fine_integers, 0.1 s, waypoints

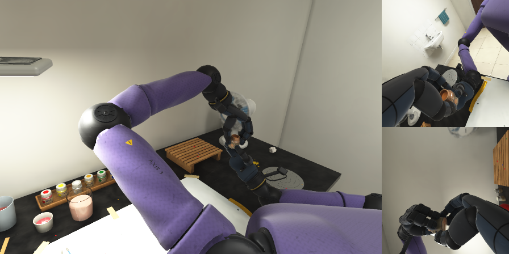R 526 202 994, -27 53 80, 89 46 -1, 23, tips 15 16 105, 26 55 107, 7 55 107. L 521 200 1016, 1 -1 -100, -34 94 -1, 22, tips 18 -19 106, 26 -56 107, 7 -57 107. Camera -95 322 1307, 92 2 -39, 4 -100 6
52628,20186,99419,-3594,-5679,-10467,2293,1516,1619,10549,2632,5474,10722,718,5470,10720,52118,20034,101628,-5375,30843,-130,2213,1793,-1876,10589,2632,-5647,10724,718,-5650,10725

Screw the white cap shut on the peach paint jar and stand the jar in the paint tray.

52557,20210,99430,-3574,-5692,-10488,840,1944,4593,9637,2632,3320,9687,718,4171,10178,52157,20062,101638,-5552,30824,-143,4095,1690,-966,10485,2632,-7116,10609,718,-6768,10609
